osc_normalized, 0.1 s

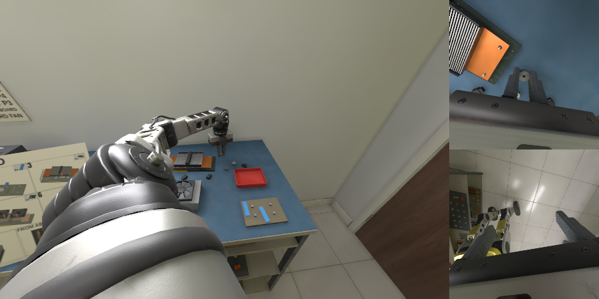R 280 -356 1143, 0 0 -100, 0 -100 0, 110. L 401 599 898, 0 0 -100, 99 -16 0, 18. Base. Head 57 36. Camera 87 74 1361, 44 68 -58, 84 -54 0

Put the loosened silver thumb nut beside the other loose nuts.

[0.000, 0.000, 0.000, 0.000, 0.000, 0.000, -1.00, 0.030, -0.025, -0.007, -0.002, 0.001, -0.302, 1.00, 0.000, 0.000, 0.000, 0.000, 0.000]
